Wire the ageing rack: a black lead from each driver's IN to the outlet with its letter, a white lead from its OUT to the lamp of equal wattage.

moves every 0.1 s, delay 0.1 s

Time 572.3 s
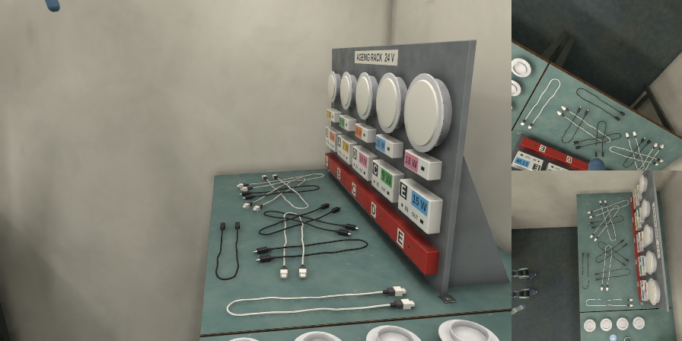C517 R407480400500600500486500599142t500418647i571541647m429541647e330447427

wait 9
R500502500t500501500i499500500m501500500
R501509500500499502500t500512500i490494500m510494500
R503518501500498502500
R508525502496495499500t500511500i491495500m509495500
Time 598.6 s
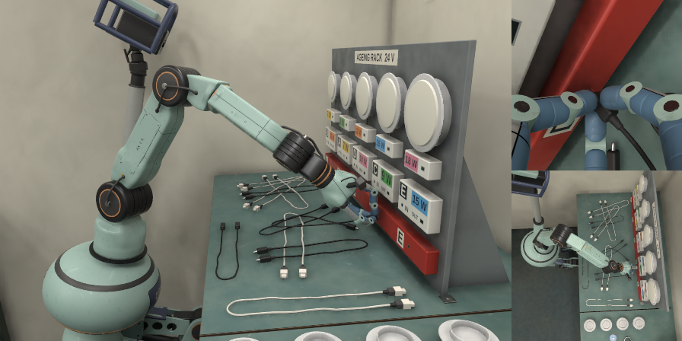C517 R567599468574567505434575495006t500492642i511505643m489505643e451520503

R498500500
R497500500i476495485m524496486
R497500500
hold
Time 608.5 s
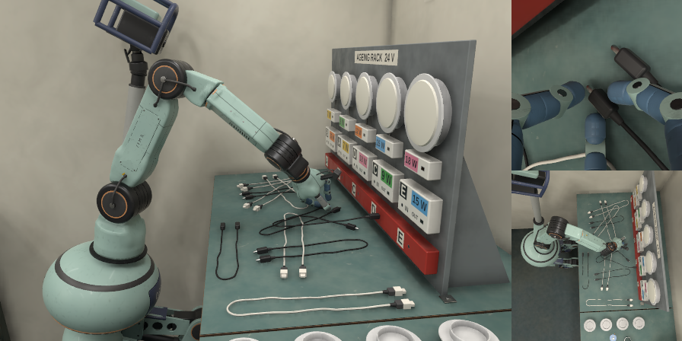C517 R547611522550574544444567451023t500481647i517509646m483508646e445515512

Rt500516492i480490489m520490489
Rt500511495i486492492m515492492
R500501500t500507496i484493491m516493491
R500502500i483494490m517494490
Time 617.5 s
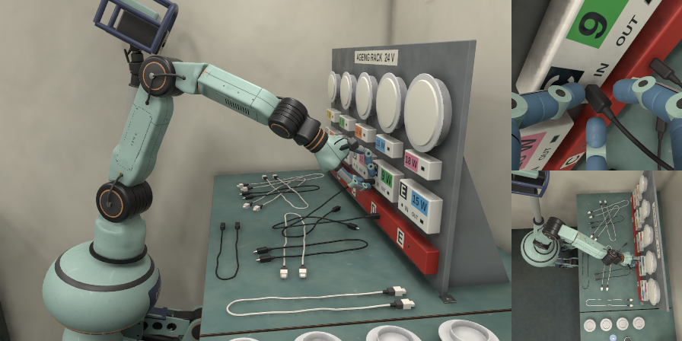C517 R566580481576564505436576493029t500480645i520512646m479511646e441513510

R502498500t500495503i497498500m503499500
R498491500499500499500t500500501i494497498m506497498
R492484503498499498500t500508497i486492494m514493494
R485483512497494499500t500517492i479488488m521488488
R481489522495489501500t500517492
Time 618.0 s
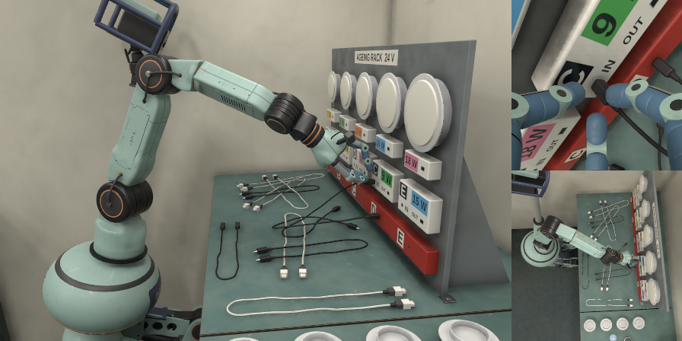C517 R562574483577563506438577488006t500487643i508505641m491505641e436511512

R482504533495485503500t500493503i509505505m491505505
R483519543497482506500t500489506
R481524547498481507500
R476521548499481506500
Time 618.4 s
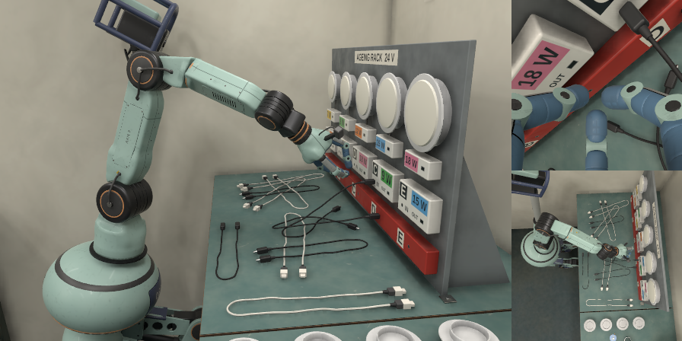C517 R553580501569569521438572468020t500481646i515509646m484509645e431509515

R469516548500483505500
R465511546500486504500
R460507544501488504500
R458503542502491503500
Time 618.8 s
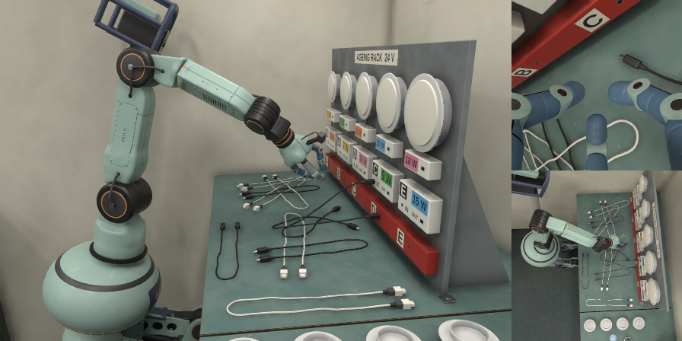C517 R539585519560573533442568455024t500480647i517510646m483510646e424507517

R458500537503493502500
R459499533502493502500
R464501527502494502500
R471504522502495502500
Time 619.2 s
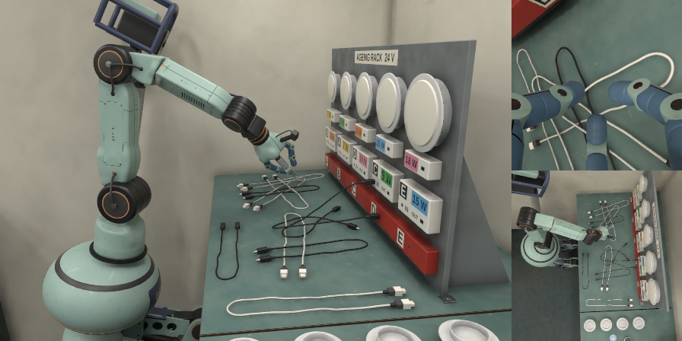C517 R519586536553573542446568451024t500480647i517510646m483510646e406505519

R480506515502496503500
R487507510501497503500
R494505505
hold
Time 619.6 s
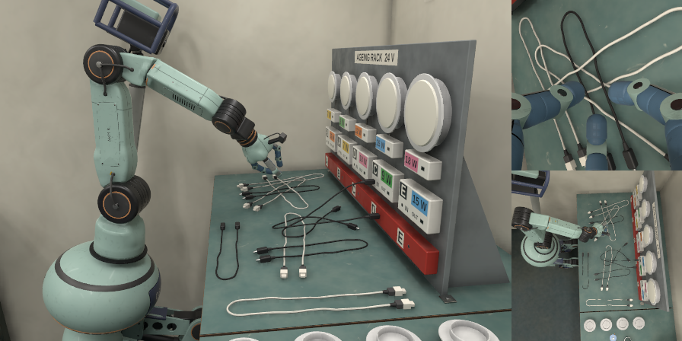C517 R512588541549574545446567449024t500480647i517510646m483510646e402504519

R500500500
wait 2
B500497500
B501493500
B502489500
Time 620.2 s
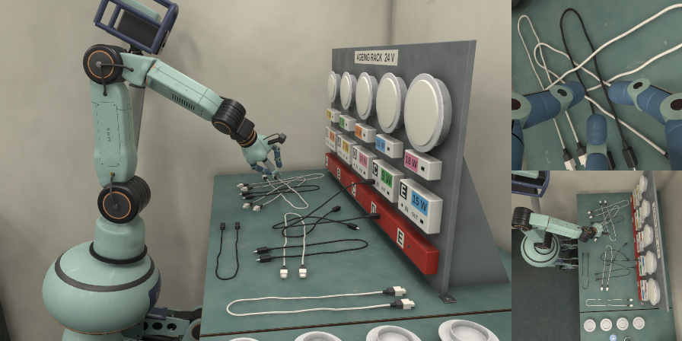C517 R512588540549574545446567449024t500480647i517510646m483510646e402504518

B503485501
B505481501
B506477501
B506474500
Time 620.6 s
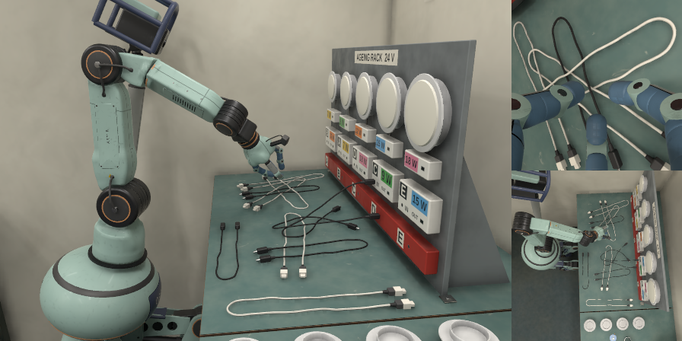C517 R514588532549574545446567449024t500480647i517510646m483510646e405504510

B506471500
B507468501
B508466501
B508464501
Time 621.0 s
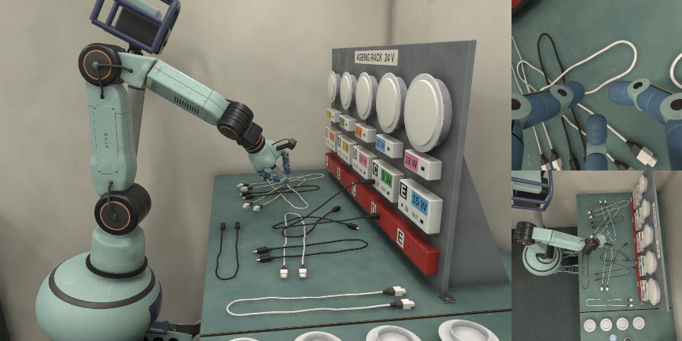C517 R518588518549574546446567449024t500480647i517510646m483510646e409504496

B508463501
B508463501
B508463501
B508464501
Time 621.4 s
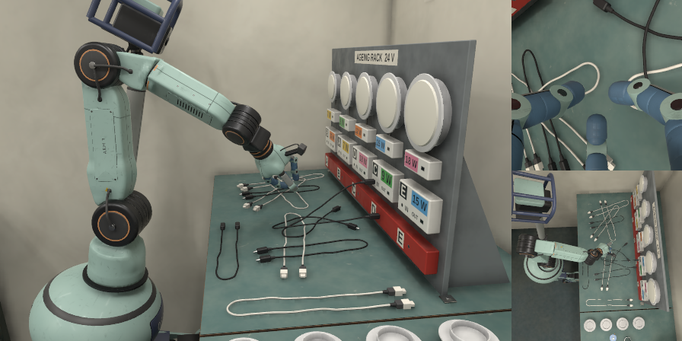C517 R522588504549574546446567449024t500480647i517510646m483510646e412504484

B508464501
B508466501
B507468501
B506471501
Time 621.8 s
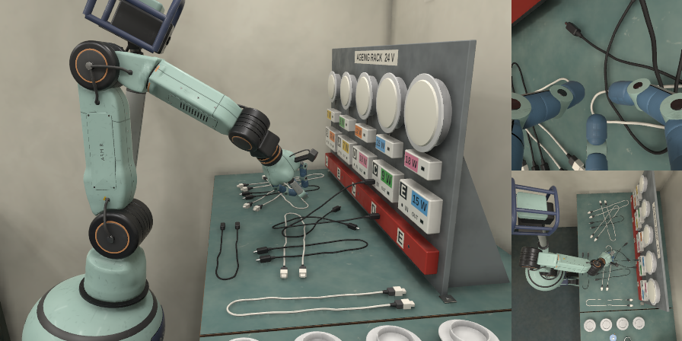C517 R527588488549574546446567449024t500480647i517510646m483510646e418504465

B506474501
B505478501
B504482500
B503485500
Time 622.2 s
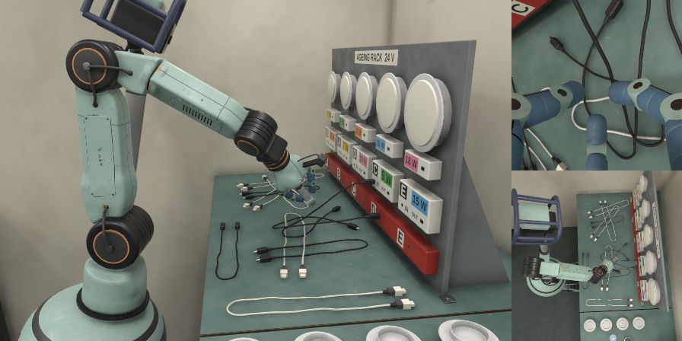C517 R530588478549574546446567449024t500480647i517510646m483510646e421504455

B502489500
B501494500
hold
hold
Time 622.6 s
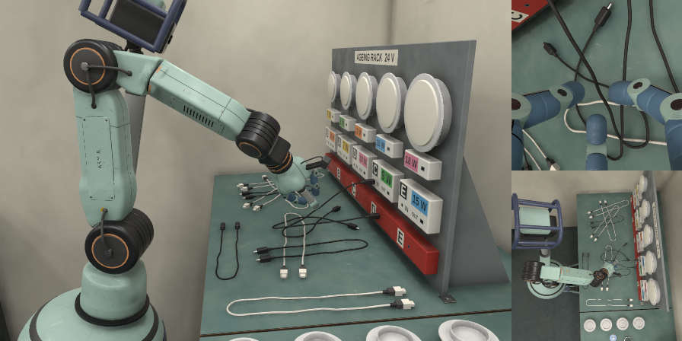C517 R531588475549574546446567449024t500480647i517510646m483510646e421504452

hold
hold
R503503507500498501500
R505506516501497501500
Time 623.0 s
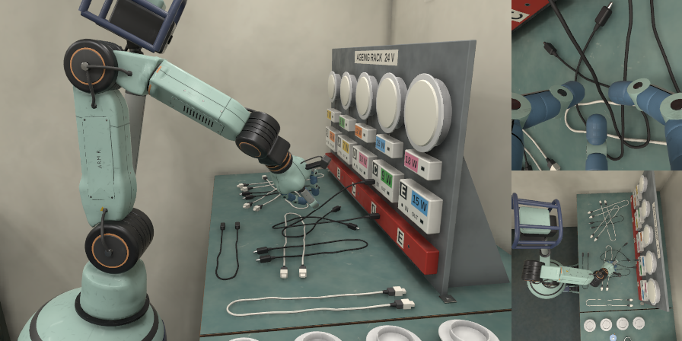C517 R531589476548574547447567448024t500480647i517510646m483510646e422504452

R505508525
R504507532500500499500
R508507539500502497500
R514507543500504496500
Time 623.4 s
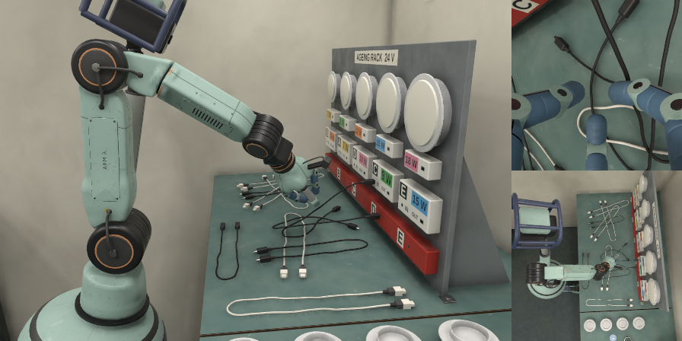C517 R533592488548574547447567448024t500480647i517510646m483510646e426505449

R522509539501503497500
R529512532
R528515522500500501500
R522516515500499502500
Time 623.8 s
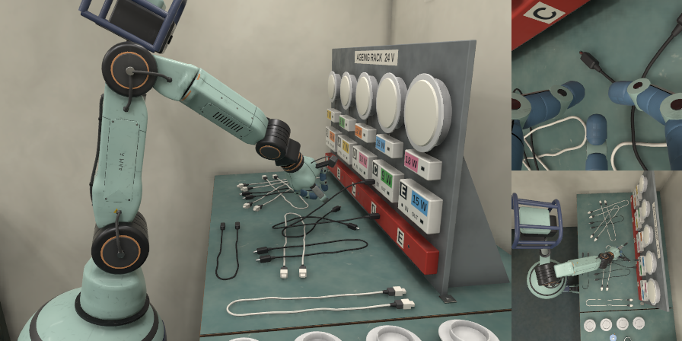C517 R543597504551573546447569450024t500480647i517510646m483510646e438506449

R514515510500499502500
R509513506
R504506502
R501502500500500500500
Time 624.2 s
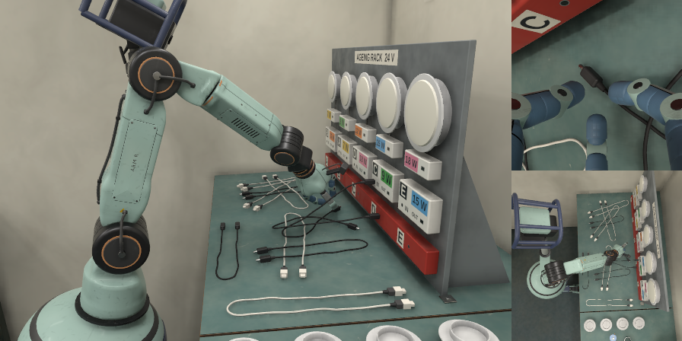C517 R548603508549574546446567449024t500480647i517510646m483510646e449509453

hold
hold
R503503505
R507506510
R509509513
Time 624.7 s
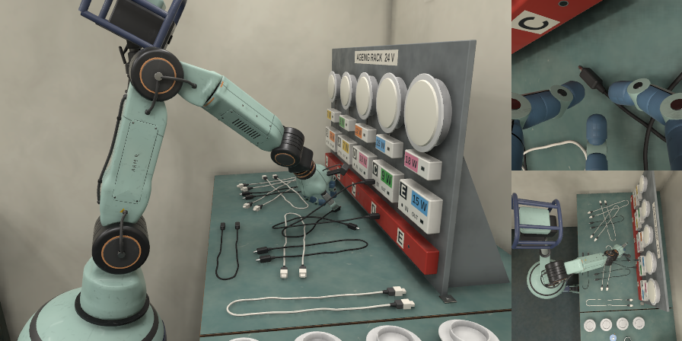C517 R549604509549574546446567449024t500480647i517510646m483510646e450509453

R510509514
R510509512
R509508509
R506507506
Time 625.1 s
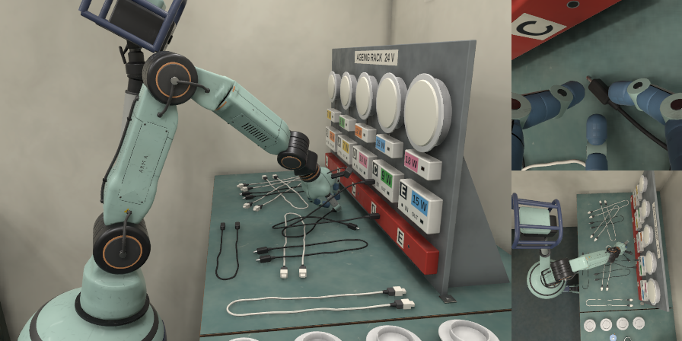C517 R553608515549574546446567449024t500480647i517510646m483510646e456512456

R503505503
R501505501
R501504500
hold
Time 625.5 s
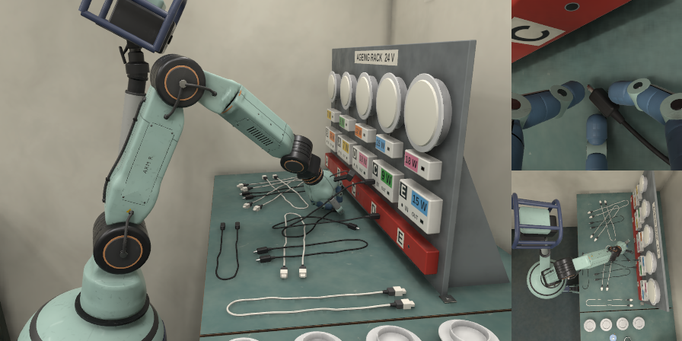C517 R554611516549574546446567449024t500480647i517510646m483510646e459513458

Rm500501501
hold
Ri501502501
Rt500501500i501501501m500502501
Rt500506498i495498498m505498498
Rt500512495i488493494m513494494
Rt500517492i481489489m520490489
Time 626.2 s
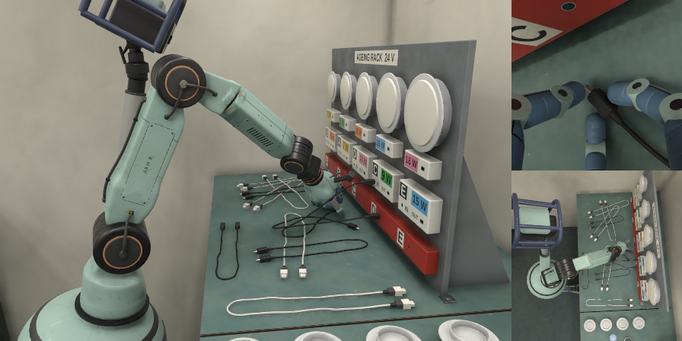C517 R555611516549574546446567449021t500482647i516509646m483508646e459513458

R500501500t500510495i487493493m513493493
Rt500507496i484494491m515494491
R500502500i483494490m517494490
R500502500
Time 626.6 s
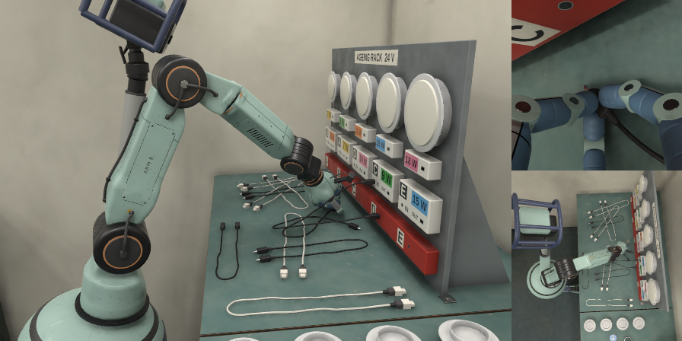C517 R555611516549574546446567449006t500493642i512504643m488504644e460513458

R499503500
R500504500i483495490
R500504500m517495490
Rt500505498
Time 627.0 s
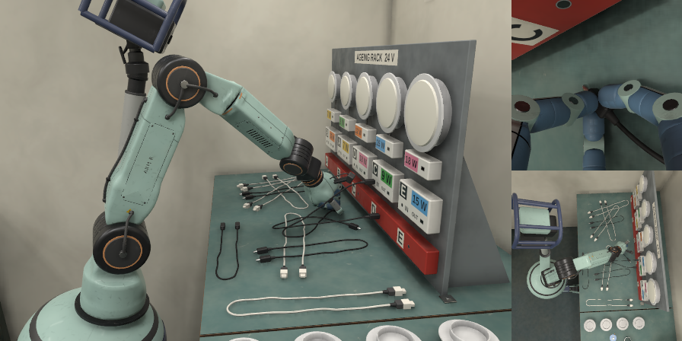C517 R555612516549574546447567449006t500492642i512504643m488504643e460513458

Ri482495490
hold
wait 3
Ri482496490m518496490
R500502501
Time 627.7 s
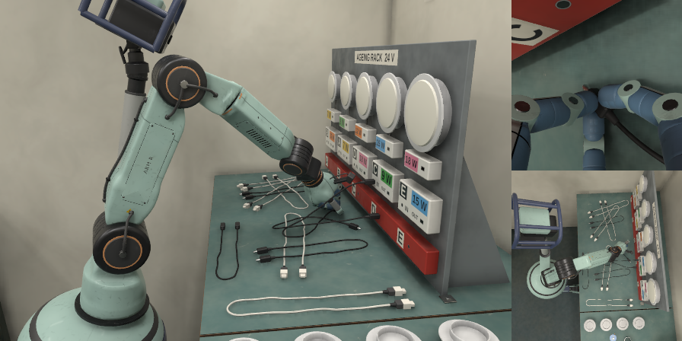C517 R555612516549574546447568449006t500492642i512504643m488504643e460513458

R500498500
R500494500
R499489500t500504498i481496489
R498485499m519496489
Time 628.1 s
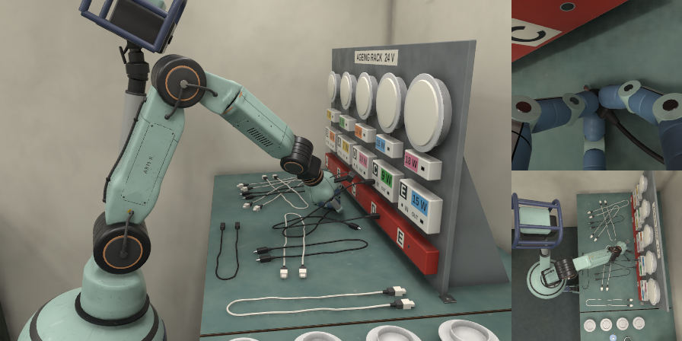C517 R555610516549574546446567449005t500493642i512504643m488504644e458513457

R497483497
R497483497
R497485497
R498490498
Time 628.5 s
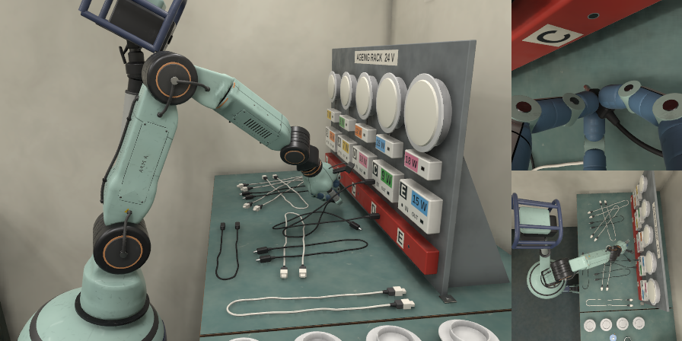C517 R553603516549574546446567449005t500493642i512504643m488504644e455511456

hold
R500499500t500503499i480496489
hold
Rm520497489
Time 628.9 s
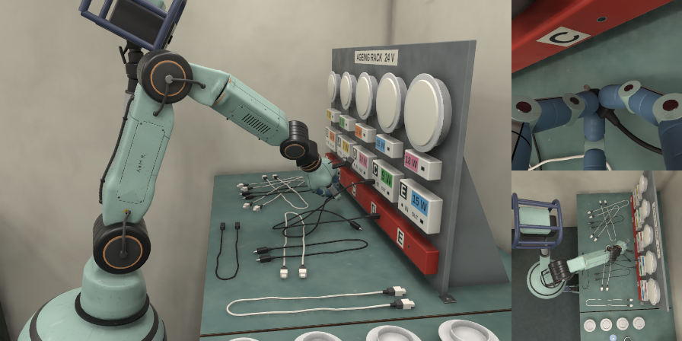C517 R553601515549574546446567449005t500493642i512504643m488504644e453510455

R501498500501501500500
R502495498503503498500
R502494497504507496500
R502495496504510495500t500502499i479496488
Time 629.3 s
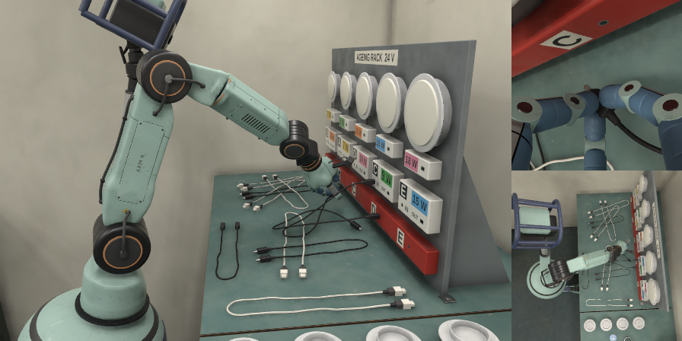C517 R554600515551573546446569451005t500493642i512504644m489505644e452510455

R502496496504513494500
R502498495504516494500m520496488
R501500496505517495500
R501501496505517495500
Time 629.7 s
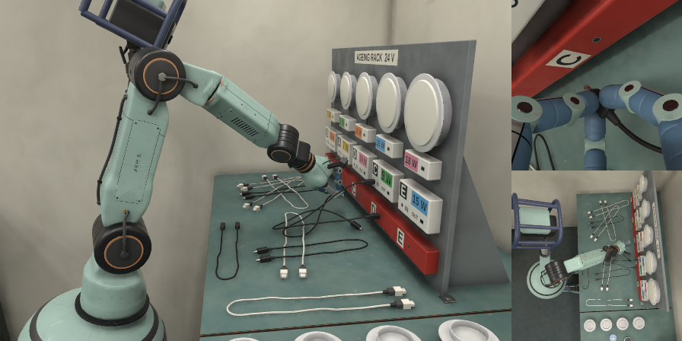C517 R555598512567564538443577470005t500493642i512504644m489505644e449509454

R503500496503518495500
R504501497501518496500t500501499
R504502497498516499500
R504502498497513502500i478496487m521496488
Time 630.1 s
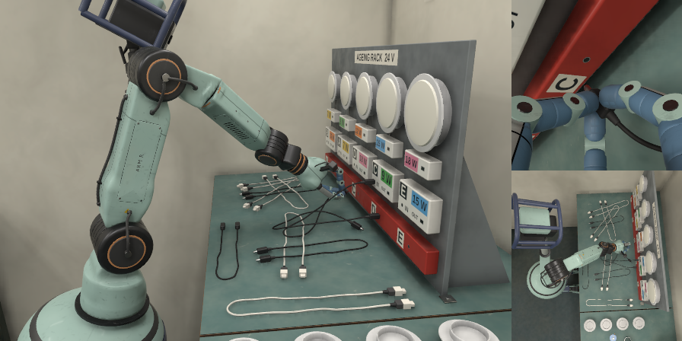C517 R557598510578559521443581488005t500493642i512504644m489505644e451510456

R504501499497511504500
R504501499498509505500t500501500
R505501499499507505500
R507500499499505503500
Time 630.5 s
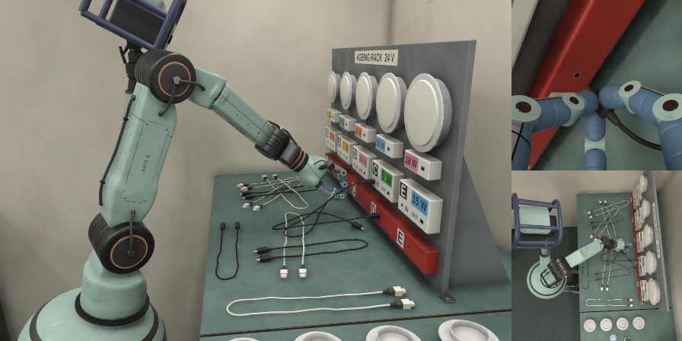C517 R558598510577563507437578493005t500493642i512504644m489505644e453511458

R507500500499503501500
hold
hold
R500500500i478497487
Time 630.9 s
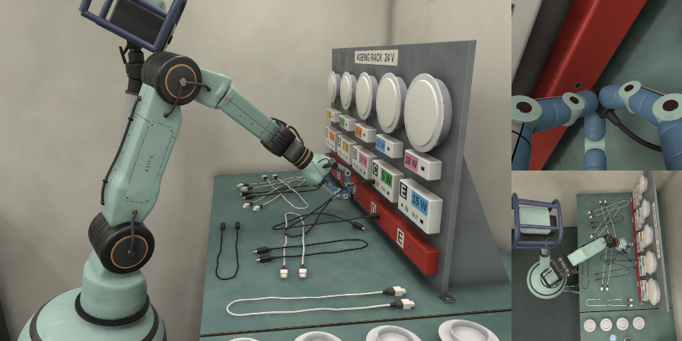C517 R561599509576565503435576496005t500493642i512504644m489505644e455512460

Rm521496487
R500500501
R501500502501500501500t500500501m521497488
R501500503
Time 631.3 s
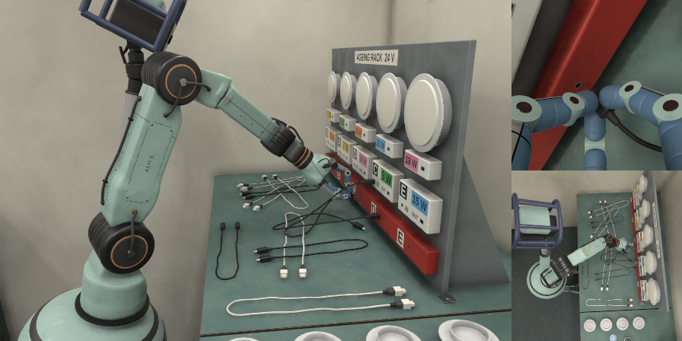C517 R561599509576565503435576496005t500493642i511505644m489505644e456512460

R501500503501501501500
R502500503
R504500502
R505500500
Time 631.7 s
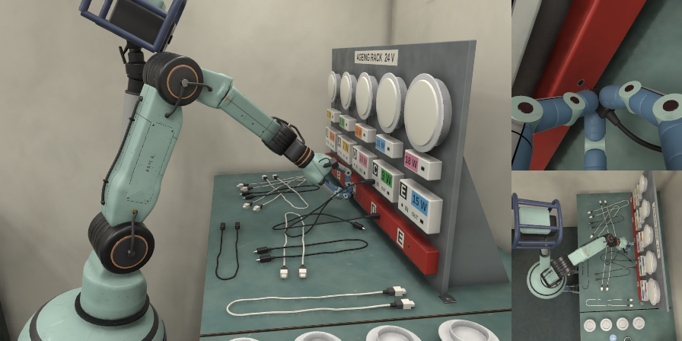C517 R561599511575566503434575498005t500493643i511505644m489505644e456512461

R504500500
R503500500
R504500500
R504501500i479497488
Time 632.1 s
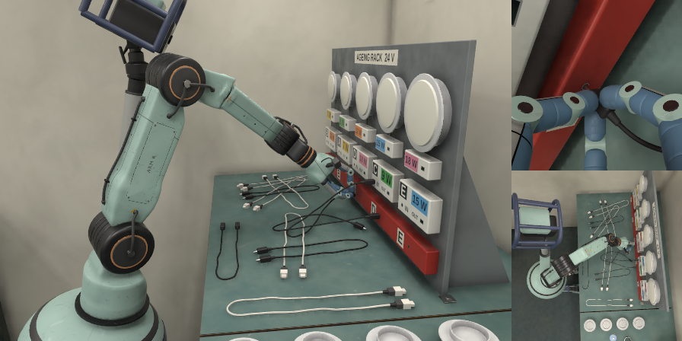C517 R563599511575566503434575497006t500493643i511505644m488505644e457513461

R503501500t500499500m521497488
Ri479497488
hold
hold
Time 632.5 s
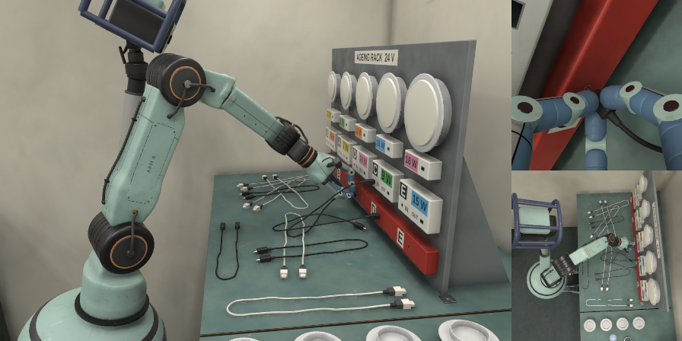C517 R563599511575566503434575497006t500493642i511505644m489506644e458513462

hold
hold
R504501500t500506497i470491478m529491479
R507502500t500508496i468490476m531490477
R508502500i468490475m531490476
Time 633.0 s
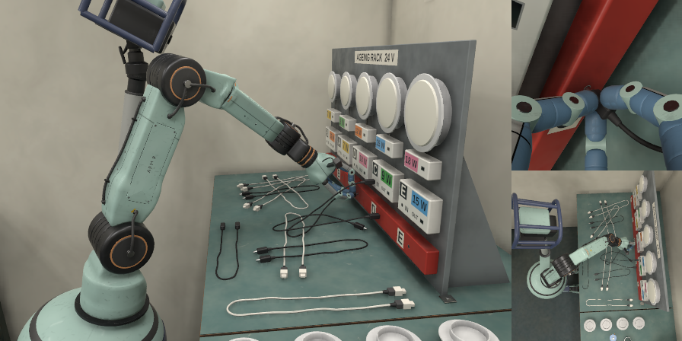C517 R564599511575566503434575497006t500493642i511505644m489506644e458513462

R508503500i469490476
R509503500i470491478m530491479
R510503500t500513491i475486481m525486481
hold
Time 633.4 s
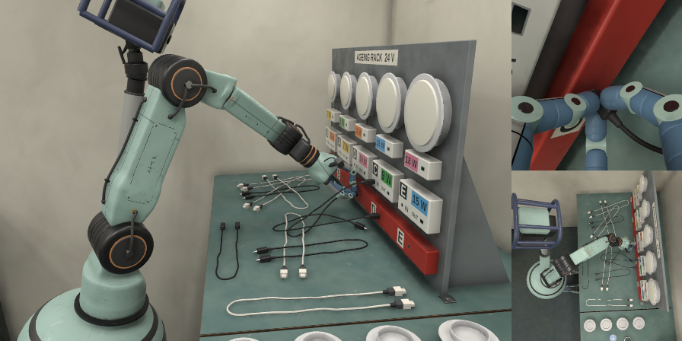C517 R565598511575566503434575497005t500494642i511506643m489506644e459514462

hold
R506504500
hold
Rt500511493i475488483m524488483
R504503500t500509494i477490485m522489485
R502502500i478490486m521489486
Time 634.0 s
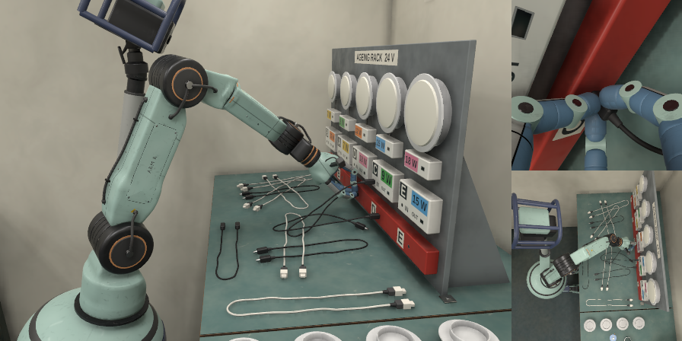C517 R565598511575566503434575497004t500495641i511505643m489505643e459514462

R500501500t500508495i479491487m520490487
R499501500t500507495m520491487
R499501500i480492488m520492488
Rt500507496i480493488
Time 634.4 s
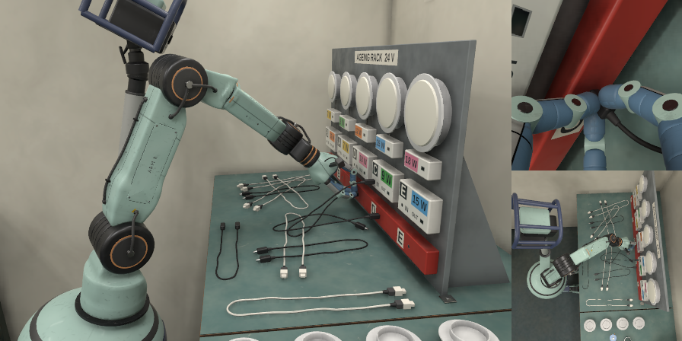C517 R565598511575566503434575497004t500494641i512504643m488504643e458513462

Ri480494488m519493488
Rt500507496
Rt500505497i485495492m515495492
Rt500502499i495498498m505498498
R499500500t500499500i501500500m499500500
Rt500497500i502502500m497502500
Rt500495500i504503500m496503500
Rt500488503i506506501m494506501
Rt500488504i507507502m494506502
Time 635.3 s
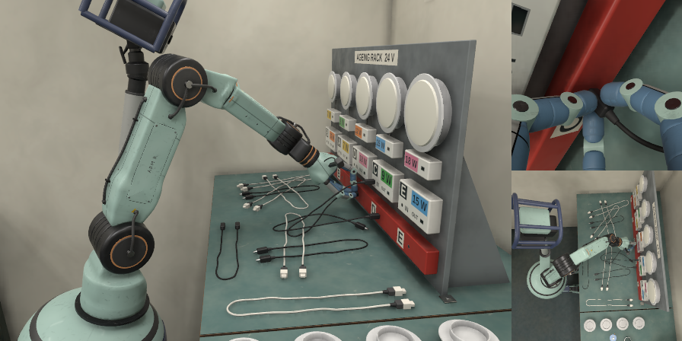C517 R565598511575566503434575497010t500491642i514505644m486505644e458513462

Rt500490504i504505502
Rt500491504
R500499500t500490504i501501501m499501501
R500498500t500489504
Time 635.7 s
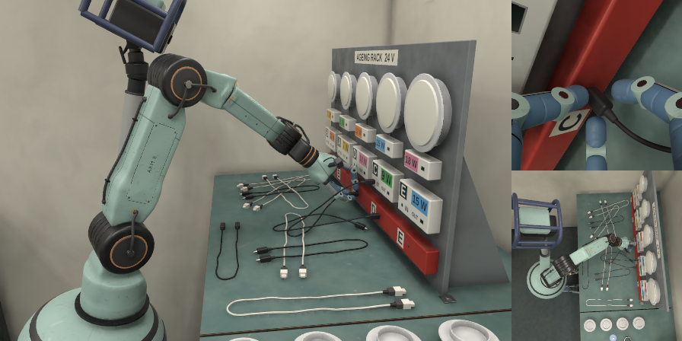C517 R564599511575566503434575497025t500484644i520511646m480511646e458513462

R500498500t500488504m500501501
Rt500487504
R502499500t500487504
Rt500486504
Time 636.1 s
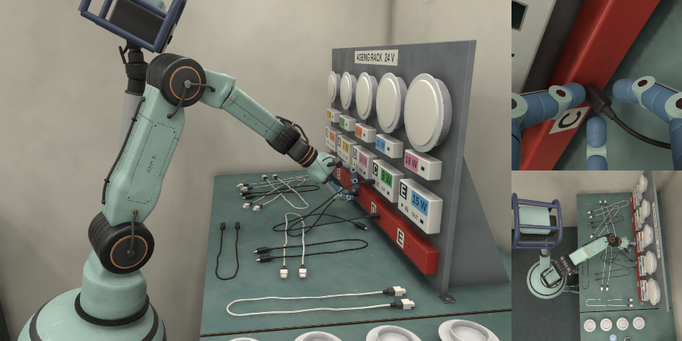C517 R563598511575566503434575497028t500480645i521511647m480512647e458513461

R502498500t500486504
R498491500501502499500t500485504
R494483499503506499500t500485505
R493479497505511499500t500487504
R493480495506516500500t500507499i496498500m505497500
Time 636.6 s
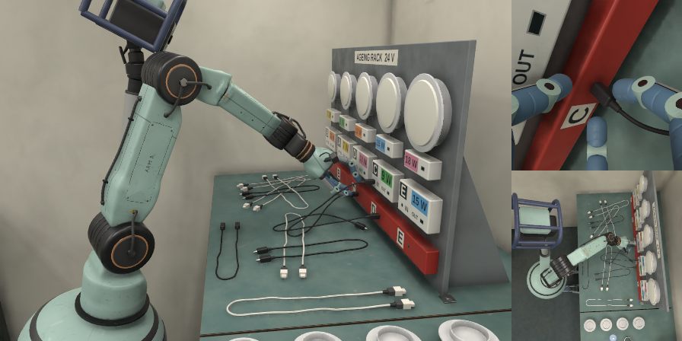C517 R561592510575566499434575506037t500467649i521511647m480512647e455512460

R489488488505521502500t500512498
R484499481504524504500t500512498i495498500
R481513476501525507500t500509499i495498500m505497500
R482523474499523509500t500507499i496498500m505497500
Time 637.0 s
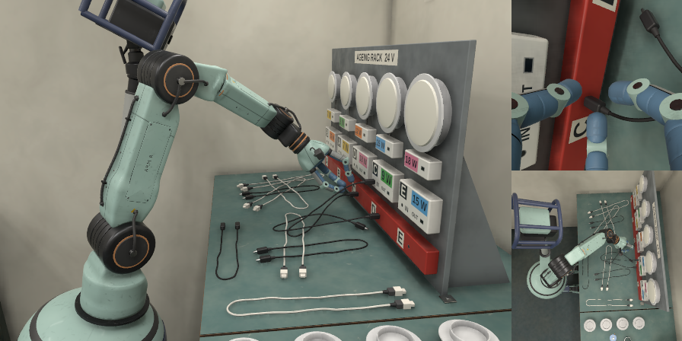C517 R555592502567571478437570532022t500480647i516509647m485509647e455512461

R492527476497520508500t500507499i496497500m505497500
R503525479497516506500t500506500i496497500m505497500
R510518486498511503500t500505500i495497500m505497500
R512510492498506501500t500505500i495497500m505497500
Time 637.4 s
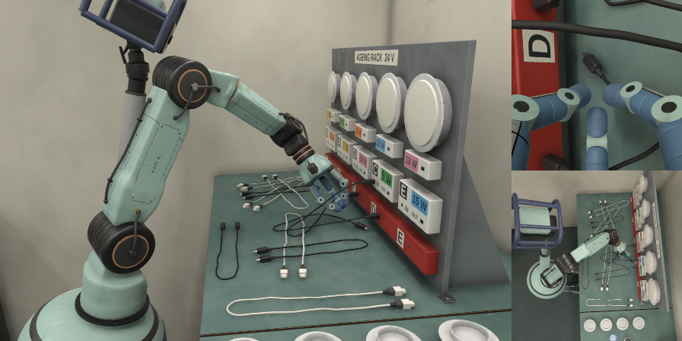C517 R555602493554575461440566545009t500487647i511506647m490506647e462516466

R508505497499502500500t500506500i495497500m505497500
Rt500505500i495497500m505497500
Rt500505500i495497500
Rt500504498i494497497m506496496
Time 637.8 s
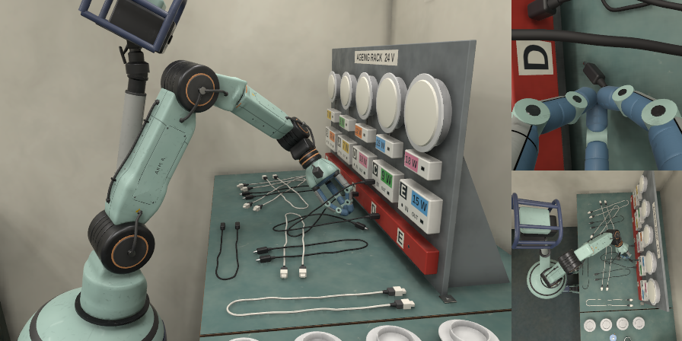C517 R557603492553574459441567546000t500492647i508504648m494504648e464517467

R501500500t500506497i493496496m507495495
R504502497500502500500m507496496
R507504495500504500500
R510505494500504500500
R510505493500504500500
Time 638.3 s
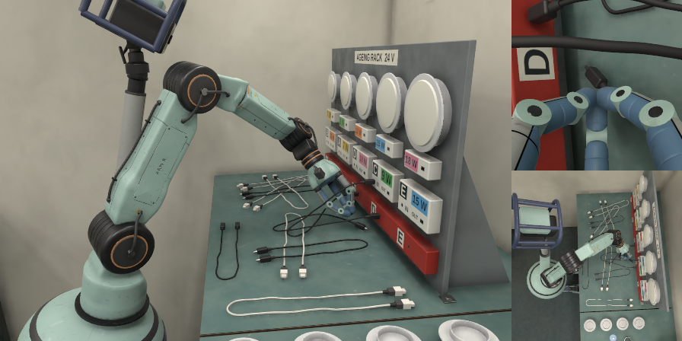C517 R558604491552574458442567547000t500492647i507503647m494504648e465518468

R509505492t500501498i498499497m503498497
R508505493t500493500i505503499m495503499
R506503496t500488500i510506500m489506499
R503503498t500489500i510506500
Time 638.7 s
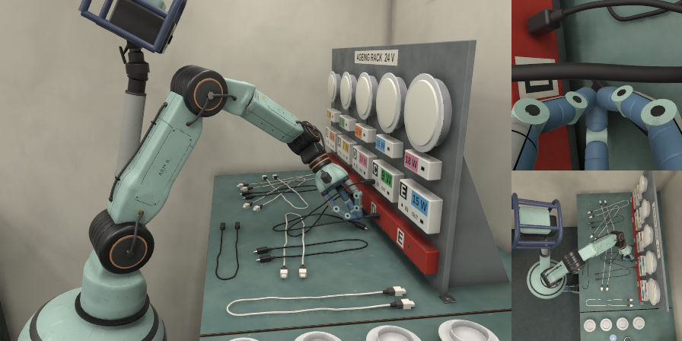C517 R562606488550575456444567549001t500491647i508504646m493504647e468520469

R501502498
R501502498
R502502499m498501500
R502503499
